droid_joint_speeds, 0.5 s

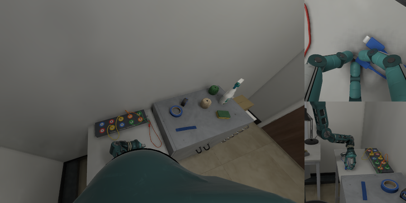R joints -33 3 71 -51 -104 -61, 338 21 17, 2 -31 -95, -9 95 -31, 12, tips 0 -13 151, 13 8 152, -13 7 152. Torso joints 825. Base. Camera 102 -17 912, 59 -14 -79, -23 -97 0

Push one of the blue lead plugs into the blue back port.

[0.00, 0.00, 0.00, 0.00, 0.00, 0.00, 1.00, 0.000, 0.011, -0.005, -0.012, -0.007, -0.008, 0.012, -0.008, -0.008, 0.000, 0.000, 0.000, 0.000]
